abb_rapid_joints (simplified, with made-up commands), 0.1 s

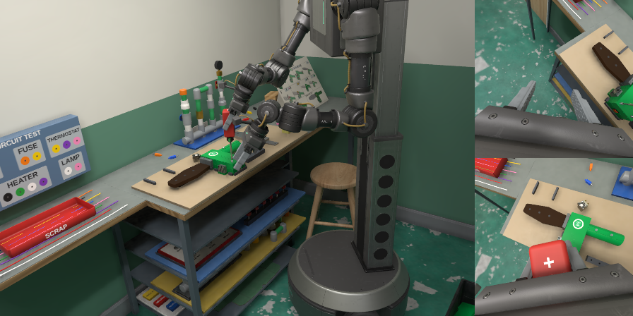R joints 31 0 -59 92 -19 -96 84, 507 30 230, 51 -7 -86, -12 -99 0, 42. L joints -6 2 10 114 -27 -72 20, 479 290 186, 58 0 -82, 0 -100 0, 70. Torso joints 945. Base. Camera 488 1610 797, -1 -91 -41, -100 5 -8
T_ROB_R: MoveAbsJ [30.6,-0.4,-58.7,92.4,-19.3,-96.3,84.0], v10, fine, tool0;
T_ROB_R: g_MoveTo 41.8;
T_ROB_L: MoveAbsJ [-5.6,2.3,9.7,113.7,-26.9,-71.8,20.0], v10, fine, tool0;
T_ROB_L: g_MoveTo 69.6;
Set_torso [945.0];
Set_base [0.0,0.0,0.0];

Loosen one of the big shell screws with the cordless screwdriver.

T_ROB_R: MoveAbsJ [30.7,0.0,-59.2,91.2,-19.4,-94.7,84.2], v60, fine, tool0;
T_ROB_R: g_MoveTo 31.7;
T_ROB_L: MoveAbsJ [-5.2,2.2,9.8,113.4,-27.0,-71.9,20.0], v20, fine, tool0;
